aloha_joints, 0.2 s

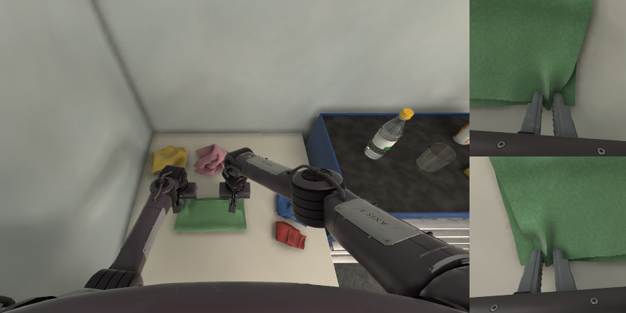R joints 53 -10 -99 24 -54 -14 122, 496 0 820, 4 0 -100, 0 100 0, 13. L joints 11 1 -5 63 -6 -71 11, 496 197 820, 4 0 -100, 0 100 0, 12. Torso joints 942. Base. Head 0 54. Camera 128 1 1643, 58 0 -82, 0 -100 0
[0.191, 0.022, -0.094, 1.093, -0.110, -1.236, 0.195, 0.11, 0.926, -0.169, -1.722, 0.414, -0.936, -0.241, 2.130, 0.12, 0.942, 0.000, 0.000, 0.000, 0.000, 0.950]

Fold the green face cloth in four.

[0.190, 0.024, -0.087, 1.096, -0.115, -1.238, 0.192, 0.20, 0.927, -0.148, -1.721, 0.445, -0.935, -0.248, 2.135, 0.22, 0.942, 0.000, 0.000, 0.000, 0.000, 0.949]
